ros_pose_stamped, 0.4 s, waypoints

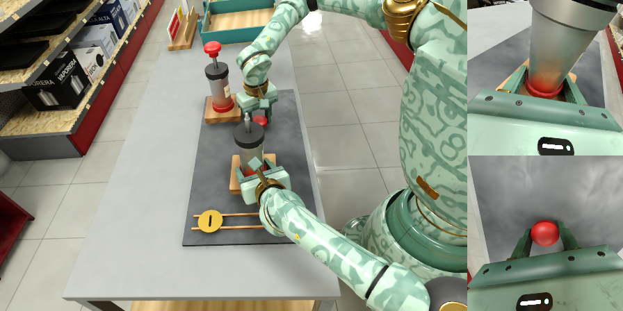R 405 -396 790, -1 0 -100, 99 12 -1, 51. L 491 -221 806, -2 -93 -36, -100 2 0, 70. Base. Camera 622 243 1383, -12 -67 -73, -94 31 -12
right_pose: {position: {x: 0.4047, y: -0.3957, z: 0.7896}, orientation: {x: -0.665, y: -0.747, z: 0.002, w: 0.005}}
right_gripper: {position: 0.0511}
left_pose: {position: {x: 0.4914, y: -0.2212, z: 0.8061}, orientation: {x: 0.576, y: -0.590, z: 0.396, w: 0.403}}
left_gripper: {position: 0.0697}
base: {forward: 0.0000, left: 0.0000, turn_left: 0.000}

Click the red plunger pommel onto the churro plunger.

right_pose: {position: {x: 0.4049, y: -0.3949, z: 0.7974}, orientation: {x: -0.657, y: -0.754, z: 0.002, w: 0.006}}
right_gripper: {position: 0.0369}
left_pose: {position: {x: 0.4917, y: -0.2206, z: 0.8026}, orientation: {x: 0.579, y: -0.590, z: 0.391, w: 0.404}}
left_gripper: {position: 0.0590}
base: {forward: 0.0000, left: 0.0001, turn_left: 0.000}
